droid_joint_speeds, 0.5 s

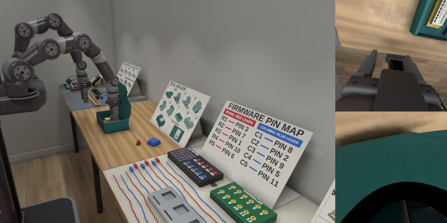R joints -18 57 13 80 0 30 17, 498 -45 875, -1 0 -100, 1 -100 0, 56. L joints -3 13 46 103 0 18 3, 369 176 943, 0 0 -100, 1 -100 0, 70. Torso joints 785. Base. Camera 167 -1397 1396, 43 84 -34, 89 -45 1

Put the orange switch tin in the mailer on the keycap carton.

[0.00, 0.17, 0.02, -0.12, 0.00, -0.05, -0.02, 0.26, 0.00, 0.00, 0.00, 0.00, 0.00, 0.00, 0.00, 0.26, 0.000, 0.000, 0.000, 0.000]
